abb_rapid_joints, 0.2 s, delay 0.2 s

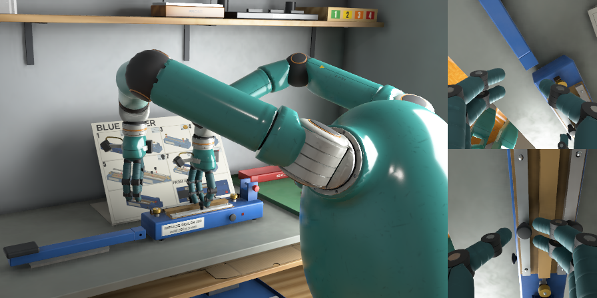R joints 120 27 -107 80 118 -65 85, 480 26 91, -1 0 -100, 95 -31 -1, 24, tips 0 -21 145, 12 20 146, -12 20 147. L joints 121 59 -113 85 -61 70 -14, 534 216 148, 0 -1 -100, 58 -81 1, 39, tips 0 29 145, 12 -28 147, -12 -28 147. Torso joints 471. Base. Camera -426 1056 578, 61 -75 -24, -77 -64 2
T_ROB_R: MoveAbsJ [120.2,27.3,-107.2,80.0,118.3,-65.3,84.6], vmax, fine, tool0;
T_ROB_R: g_MoveTo 24.0;
T_ROB_R: Set_thumb [0.0,-21.1,145.0];
T_ROB_R: Set_index [11.5,20.0,146.4];
T_ROB_R: Set_middle [-11.5,20.0,146.6];
T_ROB_L: MoveAbsJ [121.0,58.6,-113.4,85.4,-60.9,70.2,-14.3], vmax, fine, tool0;
T_ROB_L: g_MoveTo 39.3;
T_ROB_L: Set_thumb [0.0,28.6,145.4];
T_ROB_L: Set_index [11.5,-27.8,146.6];
T_ROB_L: Set_middle [-11.5,-27.9,146.5];
Set_torso [470.6];
Set_base [0.0,0.0,0.0];

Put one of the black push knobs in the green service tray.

T_ROB_R: MoveAbsJ [119.6,27.1,-107.4,80.0,117.8,-64.7,84.9], vmax, fine, tool0;
T_ROB_R: g_MoveTo 20.1;
T_ROB_R: Set_thumb [0.0,-18.1,145.0];
T_ROB_R: Set_index [11.5,16.0,146.4];
T_ROB_R: Set_middle [-11.5,16.0,146.6];
T_ROB_L: g_MoveTo 39.5;
T_ROB_L: Set_thumb [0.0,28.9,145.5];
T_ROB_L: Set_index [11.5,-28.3,146.9];
T_ROB_L: Set_middle [-11.5,-28.4,146.9];
Set_base [-0.1,0.1,0.0];
